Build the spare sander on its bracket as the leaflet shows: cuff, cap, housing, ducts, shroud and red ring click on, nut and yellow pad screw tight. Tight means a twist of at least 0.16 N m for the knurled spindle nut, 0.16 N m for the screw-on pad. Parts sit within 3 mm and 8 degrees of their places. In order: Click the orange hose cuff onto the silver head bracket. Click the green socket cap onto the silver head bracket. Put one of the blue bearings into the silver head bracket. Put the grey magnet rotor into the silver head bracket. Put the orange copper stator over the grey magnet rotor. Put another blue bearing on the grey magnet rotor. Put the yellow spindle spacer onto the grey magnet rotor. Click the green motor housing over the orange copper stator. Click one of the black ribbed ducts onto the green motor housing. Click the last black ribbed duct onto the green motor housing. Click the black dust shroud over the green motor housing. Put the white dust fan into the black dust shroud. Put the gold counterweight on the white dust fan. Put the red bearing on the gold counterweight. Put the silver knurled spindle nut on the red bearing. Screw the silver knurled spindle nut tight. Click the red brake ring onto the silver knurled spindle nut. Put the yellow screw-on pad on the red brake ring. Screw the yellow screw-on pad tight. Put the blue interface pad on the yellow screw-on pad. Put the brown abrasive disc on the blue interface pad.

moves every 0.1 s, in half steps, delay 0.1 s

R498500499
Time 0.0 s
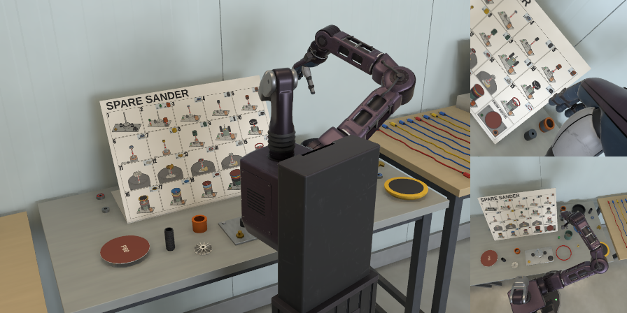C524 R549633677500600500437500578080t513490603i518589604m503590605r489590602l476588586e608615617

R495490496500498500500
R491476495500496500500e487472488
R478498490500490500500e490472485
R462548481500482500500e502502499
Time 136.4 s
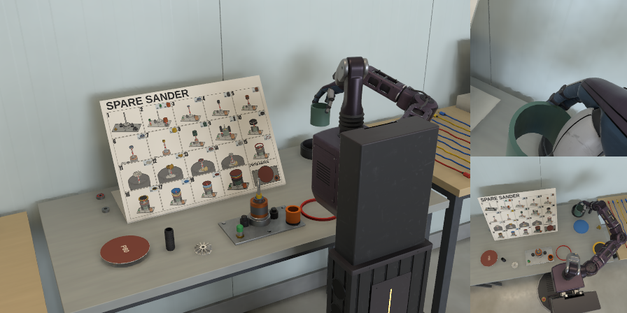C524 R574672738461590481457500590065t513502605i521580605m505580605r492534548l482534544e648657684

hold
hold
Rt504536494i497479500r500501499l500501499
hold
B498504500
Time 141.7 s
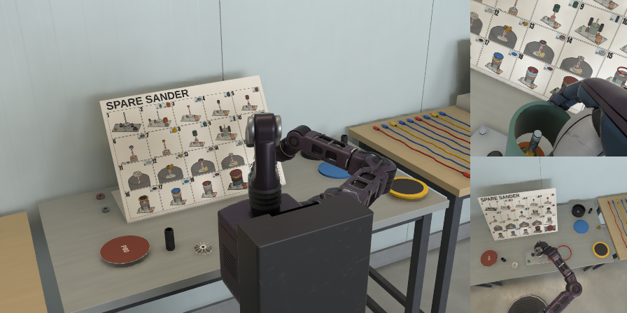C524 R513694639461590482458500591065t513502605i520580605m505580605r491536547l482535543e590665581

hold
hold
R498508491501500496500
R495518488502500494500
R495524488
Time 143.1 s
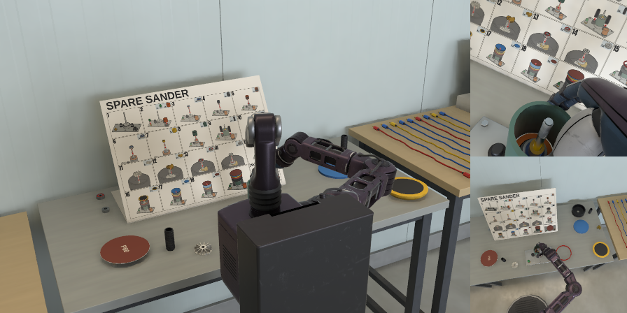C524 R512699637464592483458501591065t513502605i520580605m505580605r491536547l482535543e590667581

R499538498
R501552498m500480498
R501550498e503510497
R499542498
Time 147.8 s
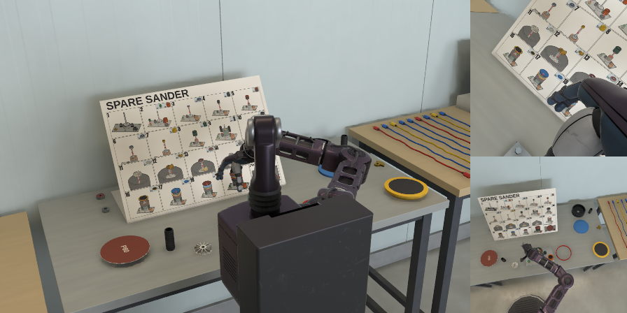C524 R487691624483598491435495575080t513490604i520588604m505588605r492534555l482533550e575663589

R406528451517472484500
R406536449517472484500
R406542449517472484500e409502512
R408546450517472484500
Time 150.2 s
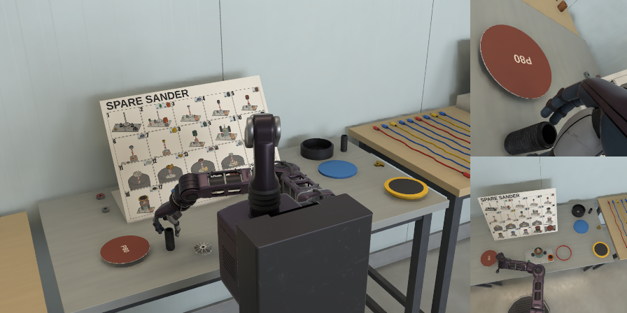C524 R443719603506599513409500542041t513512605i520566605m505566605r492534555l482533550e529673592

Rt500499500i500501500m500501500r500500501
Rt500504500i500496500m500496500r500500501l500500501
Rt500505500i500495500
Rt500505500m500495500
Rt500505500i500495500m500496500
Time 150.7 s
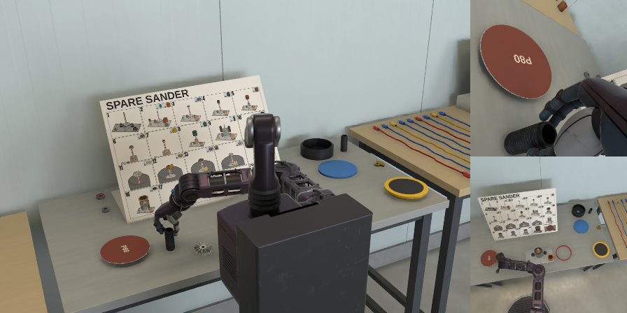C524 R443719603506599513409500542029t513518605i520560605m505561605r492534555l482533550e529673592

Rt500504500i500495500m500496500
Rt500504500i500495500m500496500
Rt499500500i500499500m500496500
Rt500505499i500498500m500499500l500500499
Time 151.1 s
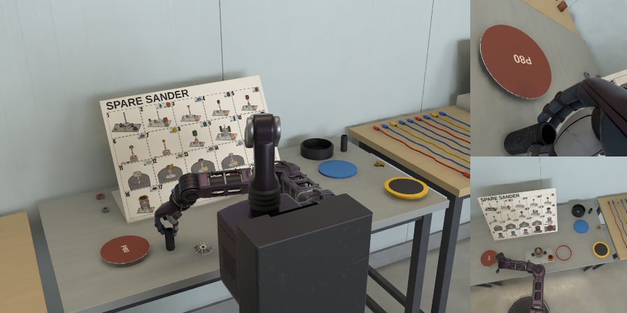C524 R443719603506599513409500542023t513521605i520556606m505557605r492534555l482533550e529673592

Rt501514496i499495498m500496498r500500498l501500498
Rt502522493i499491497m500493497
Rt502521493i498490497m500491496r500500497l501500498
Ri498489497m500490496l501500498
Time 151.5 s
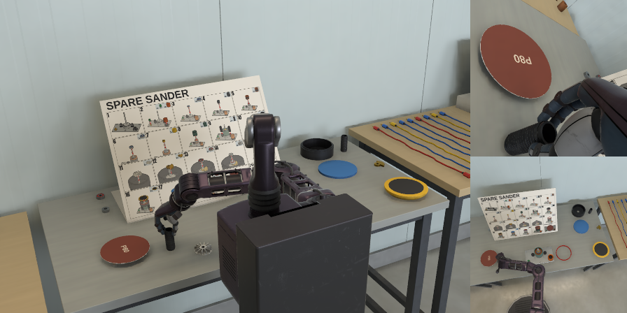C524 R443719603506599513409500542020t513523604i520556605m505557605r492534554l482533549e529673592

Rr500500498
Rr500500498l500500498
Rr500500498l500500498
R501494498
R506470502500502500500r500500498l500500498
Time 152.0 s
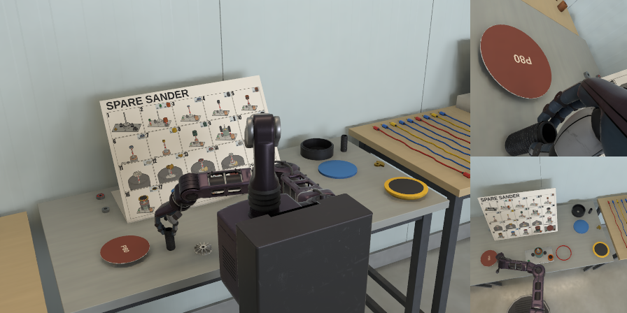C524 R443719603506599513409500542020t513523604i520556605m506557605r492534551l482533546e529673592

R518446509500506500500e514462508
R546440523500514500500
R575444535500520500500r500501498l500501499
R594452544500524500500
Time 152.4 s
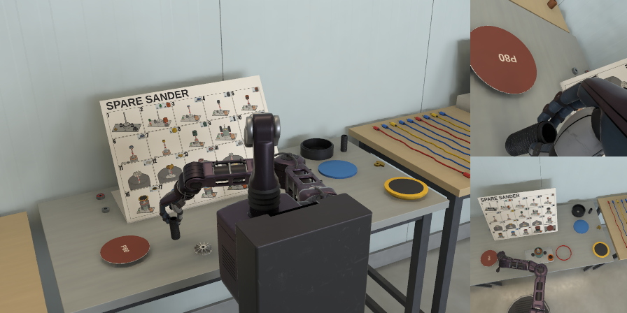C524 R449710606506599512412500548020t513523604i520556605m506557605r492533549l482533544e532667593

R595458547500526500500e579462507
R595466547501528498500e578458503
R595474547501528498500e578468496
R597486547501528498500r499501499l500501499e579486493
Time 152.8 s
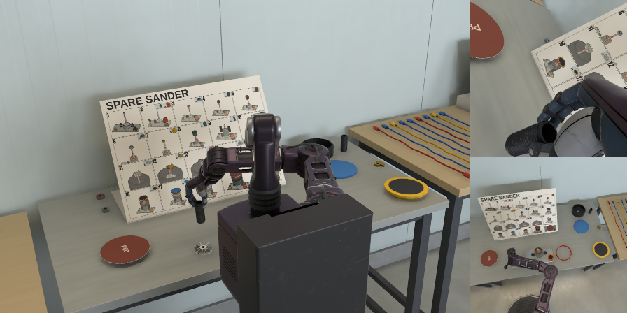C524 R468702616508599511422500563020t513523604i520556605m506557605r492534548l482534544e549661595

R599500548498528499500e574496489
R598506550500528500500
R595510547500526500500
R573508535501520498500
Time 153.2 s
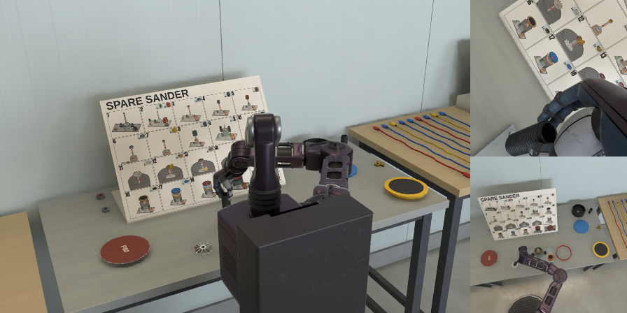C524 R488702626510599509436500577020t513523604i520556605m506557605r491535547l482535543e564659593

R549506524501514498500
R524504511
hold
hold
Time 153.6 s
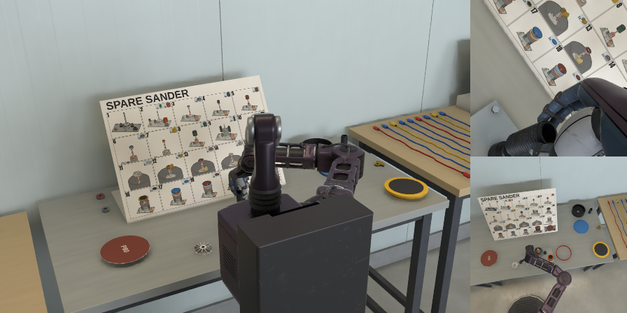C524 R497704631511599508442500582020t513523604i520556605m506557605r491535547l482535543e571660591

hold
R504506499499502504500
R510514501498502506500
R512520501498500508500
R508520500
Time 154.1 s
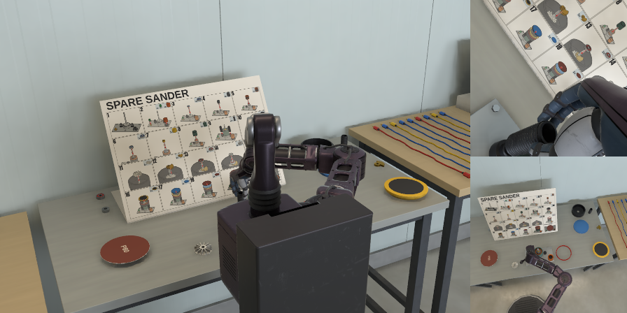C524 R498705631509599507443499582020t513523604i520556605m506557605r491535547l482535543e573661590

R504518499
R501514498
R499510498
R499508498
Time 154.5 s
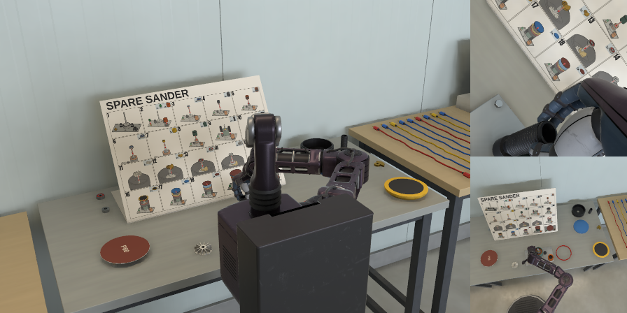C524 R500709631507600507443499582020t513523604i520556605m506557605r491535547l482535543e575663589

hold
hold
hold
R499500498t503523492i498487496m499488496r500501500
R499504498t504530487i498483494m499485494
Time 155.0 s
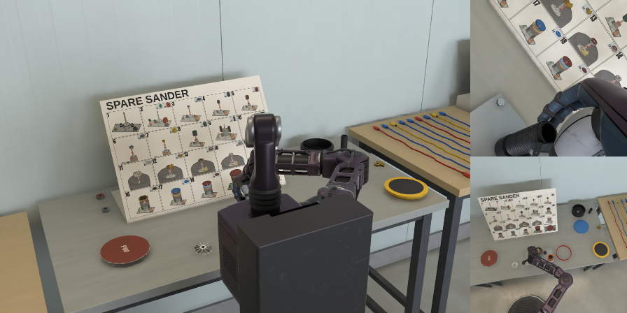C524 R500710631507600507443499582020t513523604i520556605m506557605r491535547l482535543e575664589

R499508498t504531486
R499512498t503532486i498483494m500484494
R499514498m500484493
R499516498
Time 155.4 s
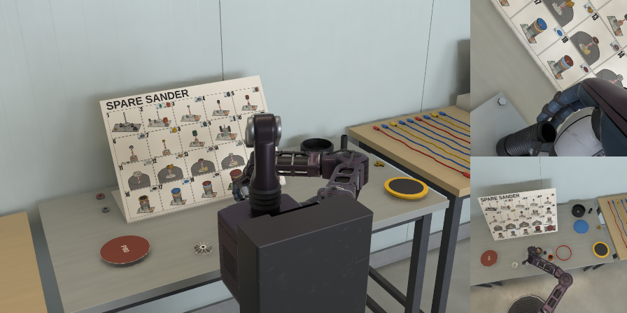C524 R499712631507599507443498582019t513524604i521555605m505556605r491536547l482535543e575665589

R501518498t504532486
R501520498498500499500
hold
hold
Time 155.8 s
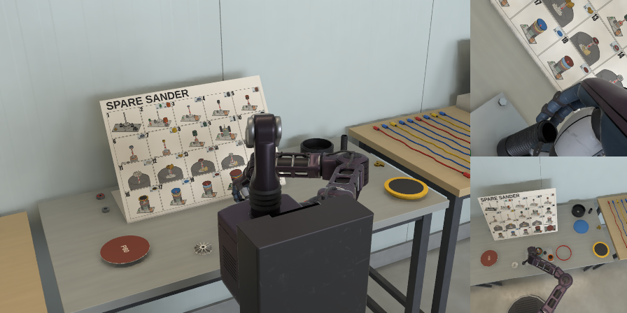C524 R499712631507599508443497582019t512524604i521554605m506556605r491536547l482535543e575665589

hold
R499514496
R499510496
R499504496
R499496496
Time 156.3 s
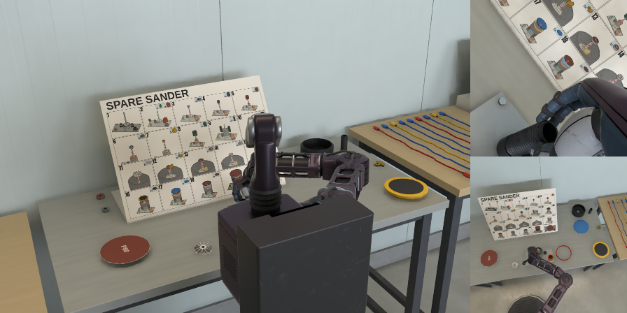C524 R499712631507600507443498582019t512524604i521554605m506556605r491536547l482535543e575665589

R499492496t506532486
R499492496
R499492496
hold
hold
